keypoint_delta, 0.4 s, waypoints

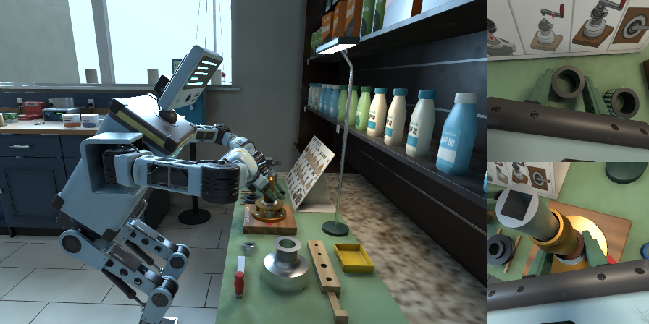R 107 441 1048, 56 76 32, 47 2 -88, 45. L 189 536 1298, 61 76 -22, -33 0 -94, 45. Base. Camera 559, 0 28 96, 100 -1 0

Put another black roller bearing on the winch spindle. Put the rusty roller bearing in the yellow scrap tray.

R502369497504501491495500508 L491406474497500502496501481
